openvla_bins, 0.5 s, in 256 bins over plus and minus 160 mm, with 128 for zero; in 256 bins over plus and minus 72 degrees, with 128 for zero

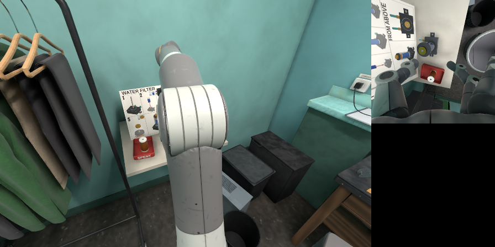R -61 -58 759, -1 67 74, 40 68 -61, 69, tips 0 -47 176, 30 124 157, 0 45 177, -30 124 158. Base. Head -41 33. Camera 601, 0 -83 -55

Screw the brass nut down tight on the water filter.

134 136 90 147 110 113 116 128 128 128 128 128 128 128 128 128 128 127 128 128 128 128 128 128
